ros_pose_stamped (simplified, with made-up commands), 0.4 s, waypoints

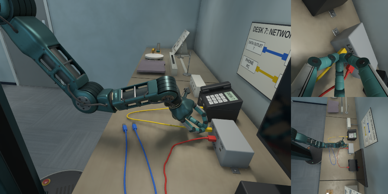R 665 -198 54, 71 -29 -64, -3 -92 39, 1, tips 0 -9 153, 6 3 153, -10 6 153. Base. Camera 297 -613 434, 27 85 -46, 96 -29 3
pose: {position: {x: 0.6651, y: -0.1978, z: 0.0544}, orientation: {x: 0.903, y: 0.062, z: 0.382, w: 0.188}}
gripper: {position: 0.0015}
thumb: {thumb_x: 0.0000, thumb_y: -0.0091, thumb_z: 0.1533}
index: {index_x: 0.0059, index_y: 0.0034, index_z: 0.1527}
middle: {middle_x: -0.0098, middle_y: 0.0056, middle_z: 0.1528}
base: {forward: 0.0000, left: 0.0000, turn_left: 0.000}

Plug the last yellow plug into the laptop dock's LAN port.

pose: {position: {x: 0.6646, y: -0.1983, z: 0.0520}, orientation: {x: 0.904, y: 0.061, z: 0.380, w: 0.187}}
gripper: {position: 0.0316}
thumb: {thumb_x: 0.0000, thumb_y: -0.0280, thumb_z: 0.1516}
index: {index_x: 0.0203, index_y: 0.0120, index_z: 0.1526}
middle: {middle_x: -0.0202, middle_y: 0.0119, middle_z: 0.1528}
